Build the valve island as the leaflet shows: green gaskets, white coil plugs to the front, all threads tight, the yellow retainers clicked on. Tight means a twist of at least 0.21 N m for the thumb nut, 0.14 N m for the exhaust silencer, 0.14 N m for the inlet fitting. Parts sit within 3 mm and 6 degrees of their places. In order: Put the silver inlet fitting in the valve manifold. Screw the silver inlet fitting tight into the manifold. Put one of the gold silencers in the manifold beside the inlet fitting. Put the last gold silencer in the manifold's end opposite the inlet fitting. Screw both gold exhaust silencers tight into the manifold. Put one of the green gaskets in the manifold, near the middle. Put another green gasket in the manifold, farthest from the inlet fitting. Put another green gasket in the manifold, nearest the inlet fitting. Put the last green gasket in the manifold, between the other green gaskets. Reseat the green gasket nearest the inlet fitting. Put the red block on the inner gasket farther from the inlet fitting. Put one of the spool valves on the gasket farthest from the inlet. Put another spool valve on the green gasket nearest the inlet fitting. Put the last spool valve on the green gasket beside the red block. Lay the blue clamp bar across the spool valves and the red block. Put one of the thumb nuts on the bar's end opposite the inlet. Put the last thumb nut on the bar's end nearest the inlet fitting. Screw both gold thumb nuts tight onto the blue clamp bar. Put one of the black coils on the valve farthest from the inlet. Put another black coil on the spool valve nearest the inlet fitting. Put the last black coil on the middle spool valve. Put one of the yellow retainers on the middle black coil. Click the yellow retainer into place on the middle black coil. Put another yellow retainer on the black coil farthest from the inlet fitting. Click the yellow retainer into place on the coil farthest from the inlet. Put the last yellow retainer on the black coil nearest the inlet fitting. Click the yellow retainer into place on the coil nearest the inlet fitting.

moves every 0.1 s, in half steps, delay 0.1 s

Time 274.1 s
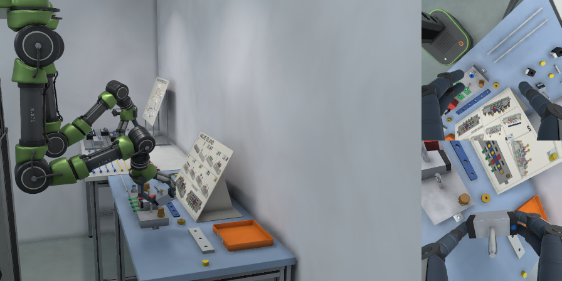C512 R457633633552578534583444502068t500457645i512543646m488543646e368598576 L409607742500600500547500589087t500553646i512449647m488449647e343599685

R487498578459410462500
R486498576456410461500
R482498576456410461500
R480498577455410464500
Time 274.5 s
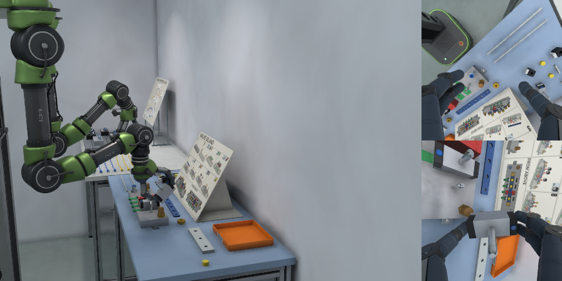C512 R455634647549577542552436557068t500457645i512543646m488543646e374599578 L409607742500600500547500589087t500553646i512449647m488449647e343599685

R478498576454410467500
R477496574452410470500
R474496573451410473500
R471496572450408476500
